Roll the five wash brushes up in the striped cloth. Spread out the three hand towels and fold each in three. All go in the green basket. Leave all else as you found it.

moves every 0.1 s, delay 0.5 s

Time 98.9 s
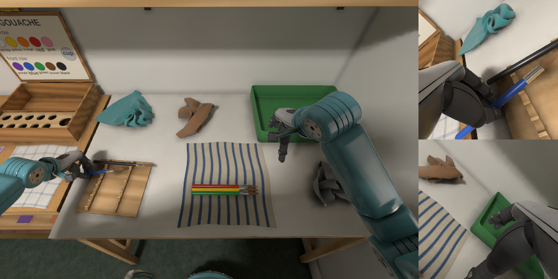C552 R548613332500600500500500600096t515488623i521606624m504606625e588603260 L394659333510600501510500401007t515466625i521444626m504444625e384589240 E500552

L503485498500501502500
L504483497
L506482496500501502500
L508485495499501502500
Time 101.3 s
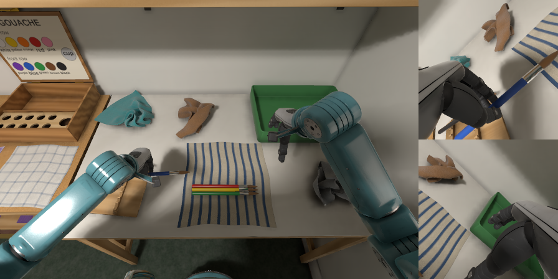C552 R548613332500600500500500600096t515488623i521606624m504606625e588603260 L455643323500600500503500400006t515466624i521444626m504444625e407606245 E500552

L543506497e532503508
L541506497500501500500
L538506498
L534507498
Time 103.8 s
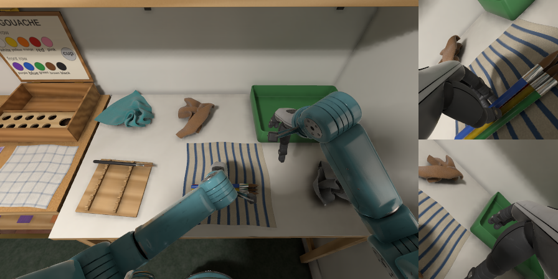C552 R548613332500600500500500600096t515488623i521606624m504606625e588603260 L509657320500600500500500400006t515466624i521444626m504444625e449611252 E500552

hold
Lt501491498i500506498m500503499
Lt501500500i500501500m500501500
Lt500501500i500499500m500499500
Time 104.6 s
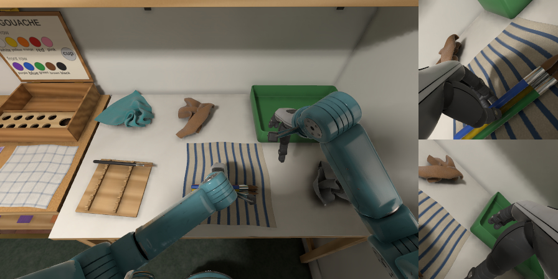C552 R548613332500600500500500600096t515488623i521606624m504606625e588603260 L509658320500600500500500400007t515467625i521445626m504444625e449611252 E500552

Lt500504499i500495499
Li500497499m500498500
hold
hold
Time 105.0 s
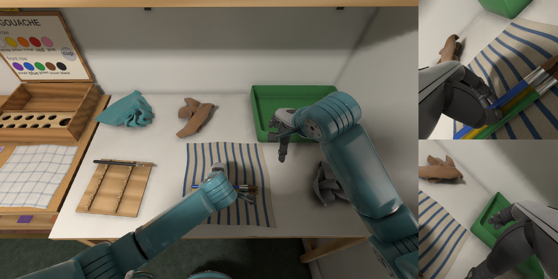C552 R548613332500600500500500600096t515488623i521606624m504606625e588603260 L509658320500600500500500400011t515468625i521442626m504442626e449611252 E500552

hold
Lt501500501
hold
Lt501499501
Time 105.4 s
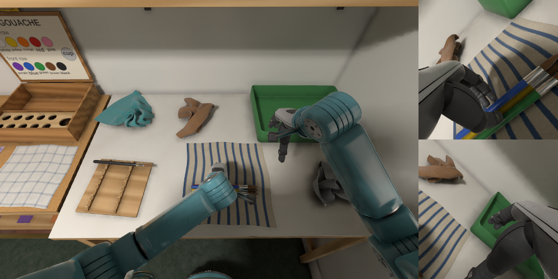C552 R548613332500600500500500600096t515488623i521606624m504606625e588603260 L509658320500600500500500400019t515472624i521437625m504438625e449611252 E500552

Lt500499500
Lt500499500
L500500500t500498500
L500498499t500498500
L500495497m500499500
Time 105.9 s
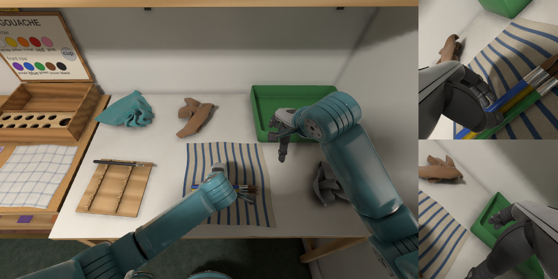C552 R548613332500600500500500600096t515488623i521606624m504606625e588603260 L509658320500600500500500400020t515472624i521437625m504437625e449611252 E500552

L500493497
L499491498t499501500i500499500e497499503
L496489499
L492486500m500499500
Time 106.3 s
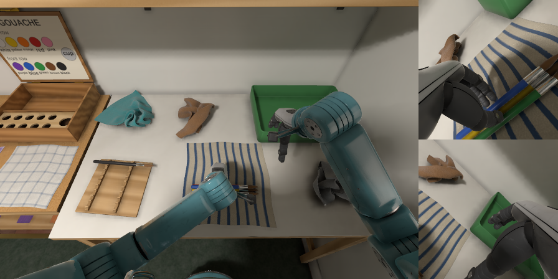C552 R548613332500600500500500600096t515488623i521606624m504606625e588603260 L509658320500600500500500400018t516471625i521437625m504437625e449611252 E500552

L488484500
L488485499
L493491499
L498497500499500500500
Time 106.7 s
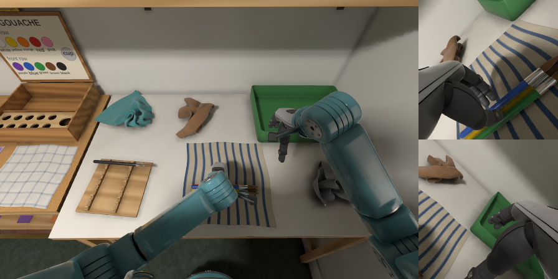C552 R548613332500600500500500600096t515488623i521606624m504606625e588603260 L509656319500600500500500400017t515469625i521437625m504437625e448611252 E500552

hold
hold
L477498506500501500500
L455495512500502500500
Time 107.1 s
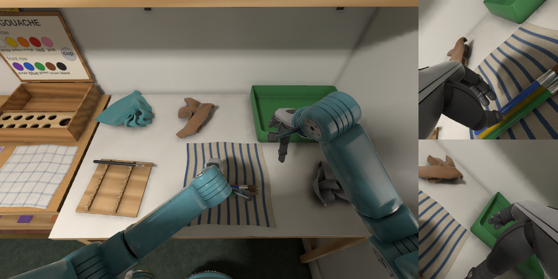C552 R548613332500600500500500600096t515488623i521606624m504606625e588603260 L505649318500600500500500400019t515470625i521436625m504436625e445612252 E500552

L445494515500503500500
L447494515500503500500e455494502
L449495514500503500500
L451496513500503500500
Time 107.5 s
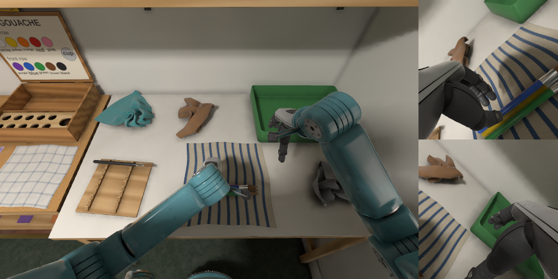C552 R548613332500600500500500600096t515488623i521606624m504606625e588603260 L504649318500600500500500400019t515470625i521436625m504436625e444612253 E500552

L452497513500503500500
L453499513500503500500
L454500513
L454501513
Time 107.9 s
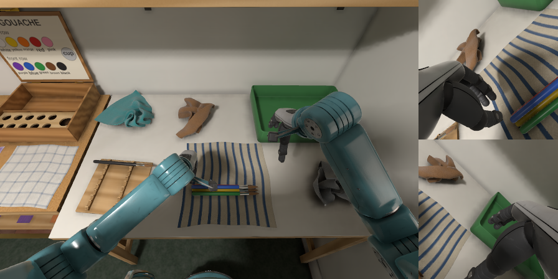C552 R548613332500600500500500600096t515488623i521606624m504606625e588603260 L487647323500600500497500400019t515470625i521436625m504436625e428610253 E500552

L453501514
L452502514
L453503514e475483500
L455504513
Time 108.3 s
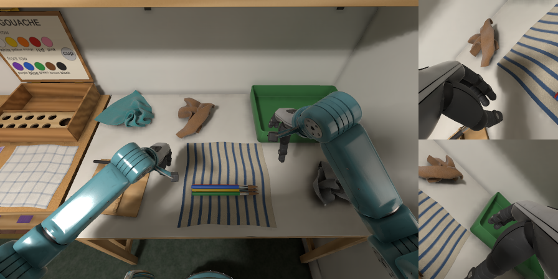C552 R548613332500600500500500600096t515488623i521606624m504606625e588603260 L463645330500600500492500400019t515470625i521436625m504436625e412606252 E500552

L460504512
L465504511
L472505507
L480506504
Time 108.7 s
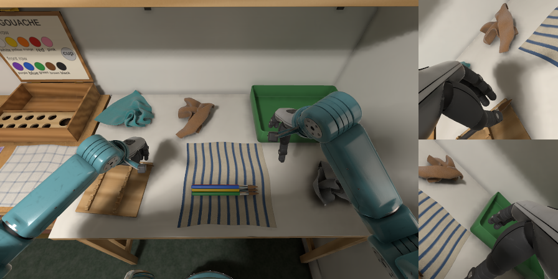C552 R548613332500600500500500600096t515488623i521606624m504606625e588603260 L443645336500600500491500400019t515470625i521436625m504436625e400600250 E500552

L487510502
L492514501
L496517499
L497516499
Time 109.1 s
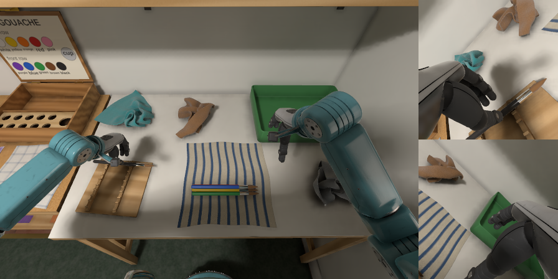C552 R548613332500600500500500600096t515488623i521606624m504606625e588603260 L426647341500600500492500400019t515470625i521436625m504436625e393594251 E500552

L498513500
L499510500
L500506500
L501504500
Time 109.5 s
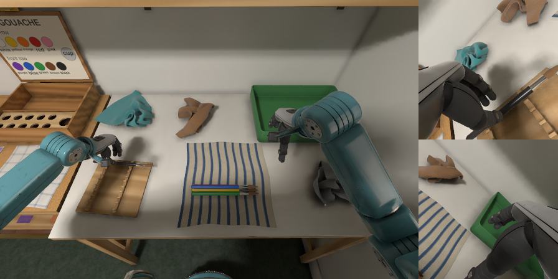C552 R548613332500600500500500600096t515488623i521606624m504606625e588603260 L419651342500600500492500400019t515470625i521436625m504436625e392593250 E500552

hold
hold
hold
L500500500t500494500i500504500m500505500
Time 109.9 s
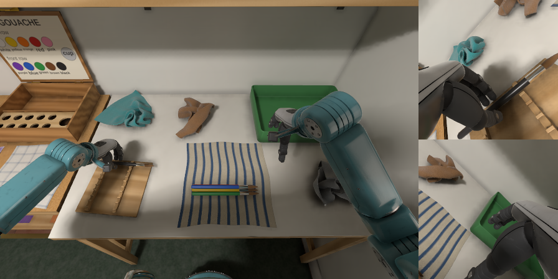C552 R548613332500600500500500600096t515488623i521606624m504606625e588603260 L418657342500600500492500400019t515470625i521436625m504436625e393594250 E500552

hold
Lt500494500i500504500m500505500
Lt500495500i500504500m500505500
Lt500499500i500504500m500501500
Lt500496499i500501500m500501500
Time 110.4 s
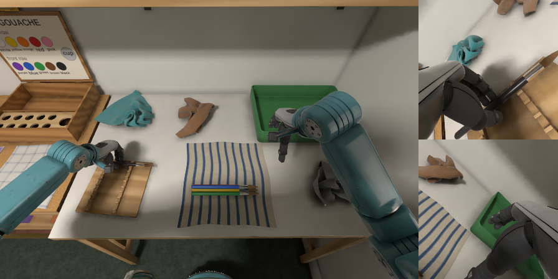C552 R548613332500600500500500600096t515488623i521606624m504606625e588603260 L418658342500600500492500400019t515470625i521436625m504436625e394595250 E500552

Lt501490496i499504498m500503498
Lt502484495i499507497m500505498
Lt502484494i499509496m500506497
Li500510496
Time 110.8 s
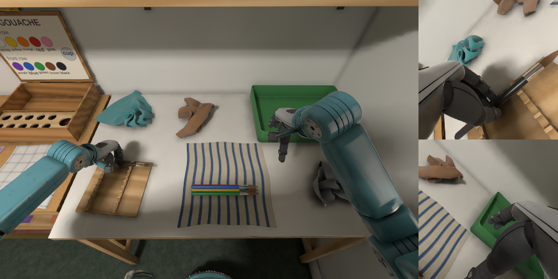C552 R548613332500600500500500600096t515488623i521606624m504606625e588603260 L418658342500600500492500400009t515465625i521441626m504441626e394595250 E500552

Lm501506497
Lt501485495
hold
hold
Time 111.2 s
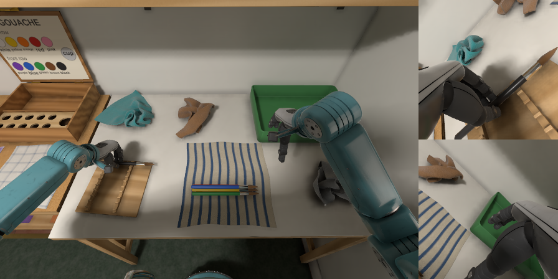C552 R548613332500600500500500600096t515488623i521606624m504606625e588603260 L418658342500600500492500400007t515463624i521441625m504441626e394595250 E500552

L500497500
L500495500
L499492500
L500490500
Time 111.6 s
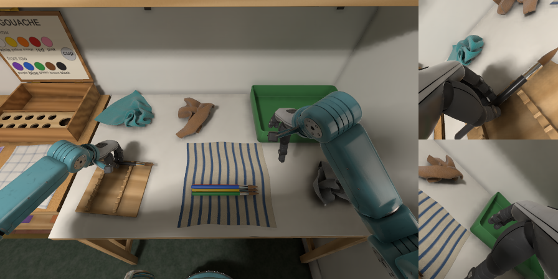C552 R548613332500600500500500600096t515488623i521606624m504606625e588603260 L418658342500600500492500400007t515463624i522441625m504441625e394595250 E500552

L503486500
L506483500
L511482500
L515483500
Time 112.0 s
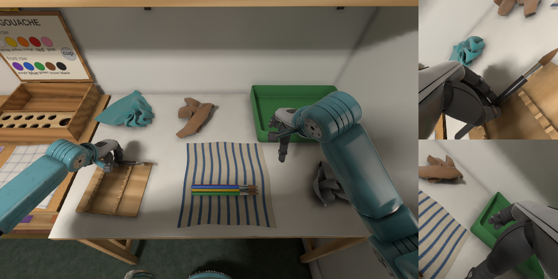C552 R548613332500600500500500600096t515488623i521606624m504606625e588603260 L418657342500600500492500400007t515463624i522441625m504441625e393595250 E500552

L520488498502500500500
L525492496504499500500
L531495492505499500500
L537496489506499500500
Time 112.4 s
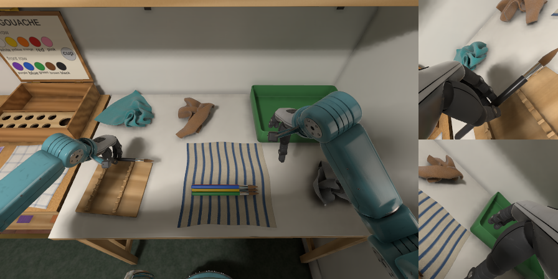C552 R548613332500600500500500600096t515488623i521606624m504606625e588603260 L420650342500600500492500400007t515463624i522441625m504441625e392593250 E500552

L543497486506499499500
L546497485506498499500
L548498484505498500500
L548499483505499500500
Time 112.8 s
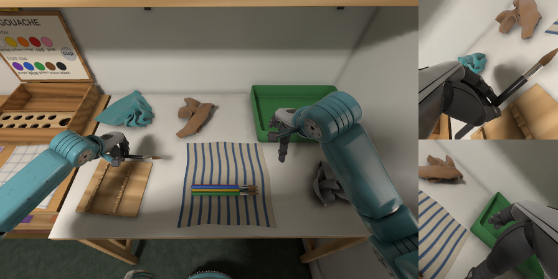C552 R548613332500600500500500600096t515488623i521606624m504606625e588603260 L429645341500600504493504400007t515463624i522441625m504441625e394595250 E500552

L547499484506499500500e528515491
L545499485506499500500
L544500485505499500500
L543502485505499499500
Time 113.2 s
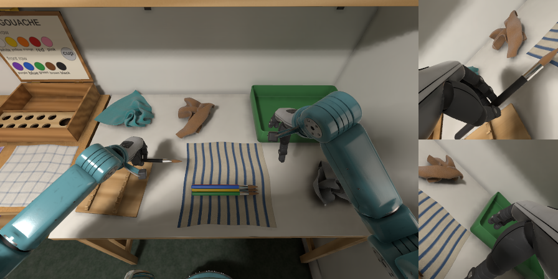C552 R548613332500600500500500600096t515488623i521606624m504606625e588603260 L448644335501599513495513401007t515463624i522441625m504441625e402602246 E500552

L545504484505499499500
L546505484505499500500
L546506484504499500500e534507492
L544506484504499500500e531504494
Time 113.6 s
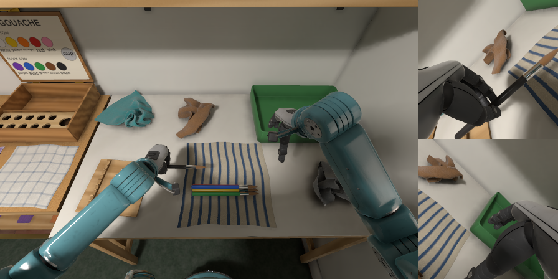C552 R548613332500600500500500600096t515488623i521606624m504606625e588603260 L468644329500598521497521402007t515463624i522441625m504441625e414610242 E500552

L540507486505499500500
L535508488505500500500
L527509490505500500500
L520508493504499500500
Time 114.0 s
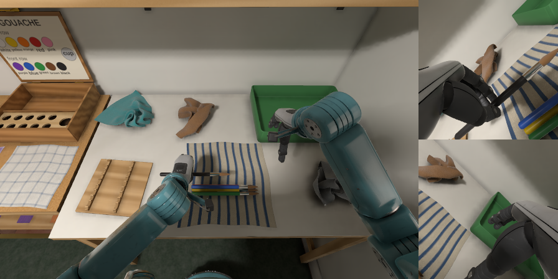C552 R548613332500600500500500600096t515488623i521606624m504606625e588603260 L487645322501596528499528404007t515463624i522442625m504441625e429614237 E500552

L513508497
L508509499501500499500
L505510500
L504511500
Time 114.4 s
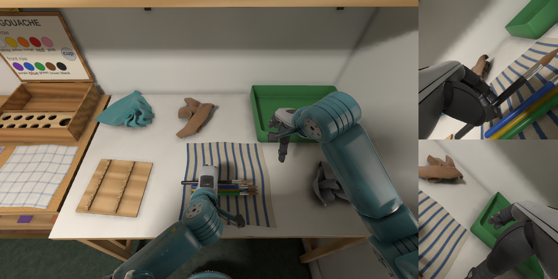C552 R548613332500600500500500600096t515488623i521606624m504606625e588603260 L503648317500594534499534406007t515463624i522442625m504441625e442616234 E500552

L503511500
L502510500
L500507500
hold
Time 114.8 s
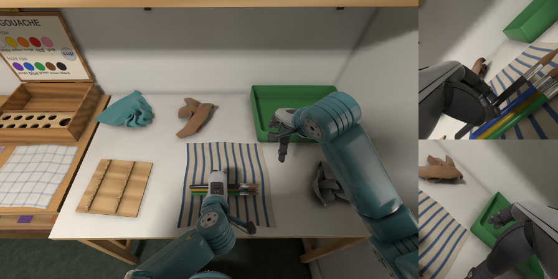C552 R548613332500600500500500600096t515488623i521606624m504606625e588603260 L508652316500593537500537407007t515463624i522442625m504441625e447616233 E500552

hold
hold
L500501500
L500503500
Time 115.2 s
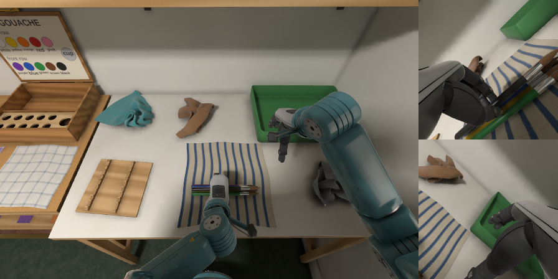C552 R548613332500600500500500600096t515488623i521606624m504606625e588603260 L509656316500593537500537407007t515463624i522442625m504441625e448615233 E500552

hold
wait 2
Lt500492498i499504499m500503499
Lt501500500i500501500m500501500
Lt500501500i500499500m500499500
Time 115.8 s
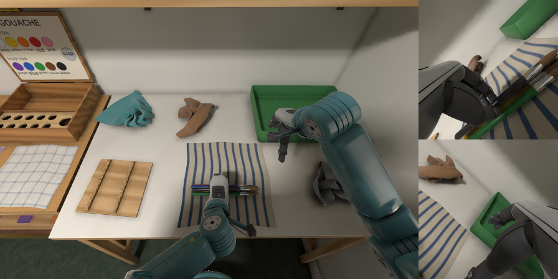C552 R548613332500600500500500600096t515488623i521606624m504606625e588603260 L509657316500593537500537407007t515463624i522442625m504441625e448615233 E500552

Lt500501500i500499500m500498500
Lt500501500i500498500m500497500
Lt500502500i500497500m500497500
hold
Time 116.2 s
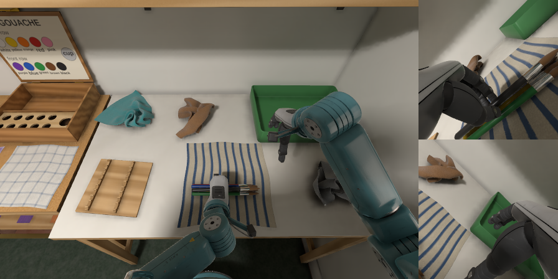C552 R548613332500600500500500600096t515488623i521606624m504606625e588603260 L509657316500593537500537407007t515464624i521441625m504441625e448615233 E500552

Lt500503500i500499500
Li500501500
Li500501500
Li499500500
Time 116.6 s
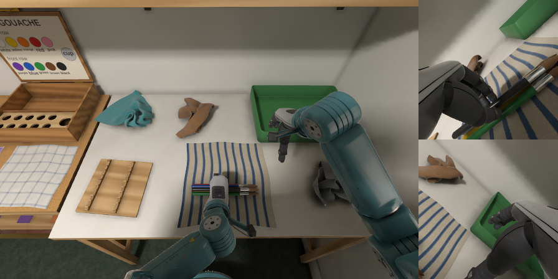C552 R548613332500600500500500600096t515488623i521606624m504606625e588603260 L509657316500593537500537407011t515466625i521440625m504439625e448615233 E500552

Li500499500
hold
hold
L500498499
L500496498
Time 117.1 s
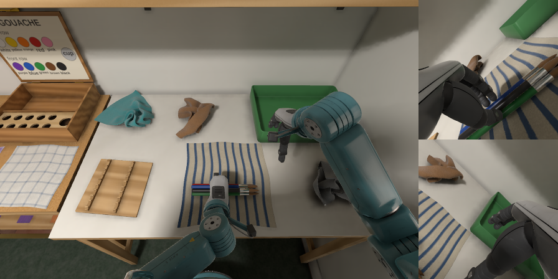C552 R548613332500600500500500600096t515488623i521606624m504606625e588603260 L509657316500593537500537407016t515469625i521438625m504437625e448615233 E500552

L500494497
L500492497t500501500i500499501m500499500
L497489498
L494487500i500499500m500499500e493501501
L489484500m500499500
L487483500
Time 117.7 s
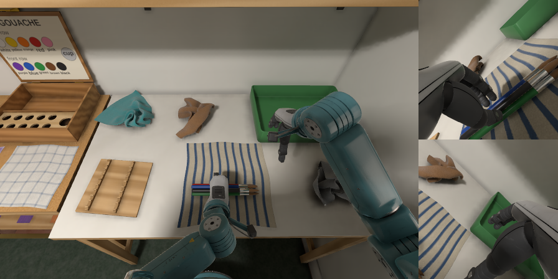C552 R548613332500600500500500600096t515488623i521606624m504606625e588603260 L509656315500593537501537407017t515469625i521437625m504437625e448615233 E500552

L491489499
hold
hold
hold
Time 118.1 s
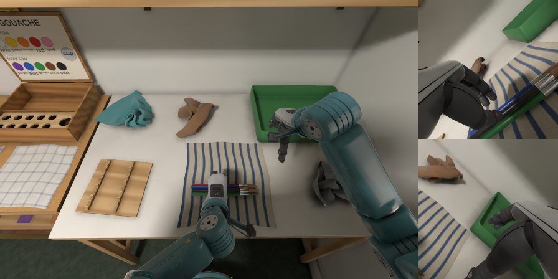C552 R548613332500600500500500600096t515488623i521606624m504606625e588603260 L508651315500593537500537407018t515470625i521436626m504436625e447616232 E500552

R500501500 L500499501
R500505500e500505500 Le500504502
R500510500e500510501 Le501510502
R500514500e500515502 Le501514501
R500516500e500517502 L500499500e502517502
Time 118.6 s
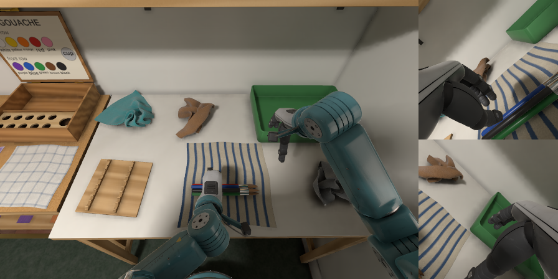C552 R548613332500600500500500600096t515488623i521606624m504606625e588603260 L504647314500593537500537407019t515470625i521436625m504436625e444616231 E500552

R500517500e501519502 Le502518502
R500517500e501519502 Le503518502
R500516501e500517502 L500500500e503516503
R500513500e500514502 Le503514503
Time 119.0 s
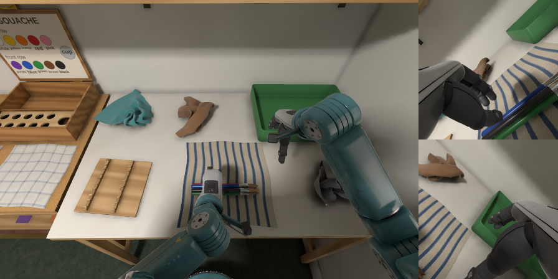C552 R548613331500600500500500600096t515488623i521606624m504606625e588602259 L504645314500593537500537407019t515470625i521436625m504436625e444615231 E500552

R500508500e500510502 L500501500
R500504500e500505501
R500501500
hold
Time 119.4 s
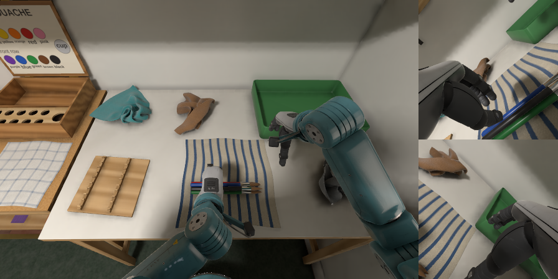C552 R548613329500600500500500600096t515488623i521606624m504606625e589602258 L504637311500593537500537407019t515470625i521436625m504436625e444615230 E500552

hold
hold
Le498500505
L500500500e488499520
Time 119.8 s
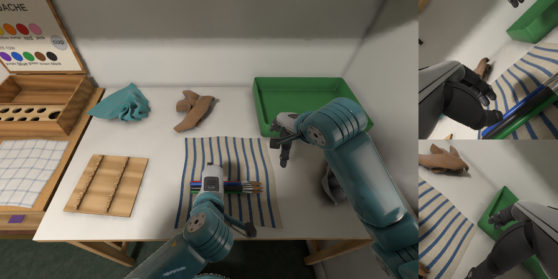C552 R548612328500600500500500600096t515488623i521606624m504606625e589603257 L504634310500593537500537407019t515470625i521436625m504436625e445616229 E500552

Le480497535
Le479493541
Le482490541
Le484487541
Le487485541
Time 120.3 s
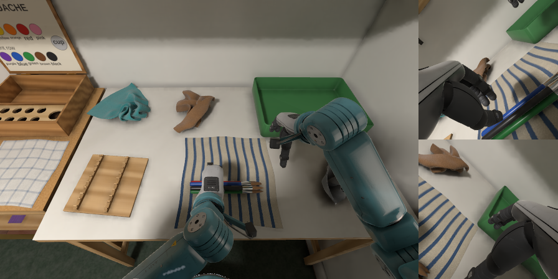C552 R548613328500600500500500600096t515488623i521606624m504606625e589603257 L504634310500593537501537407019t515470625i521436625m504436625e444616230 E500552

Le490482540
Le494480539
Le496478537
Le499477536
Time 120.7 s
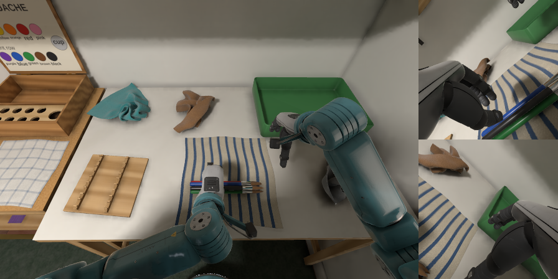C552 R548613328500600500500500600096t515488623i521606624m504606625e589603257 L504634310500593538501538407019t515470625i521436625m504436625e436613246 E500552

Le501481526
hold
hold
hold
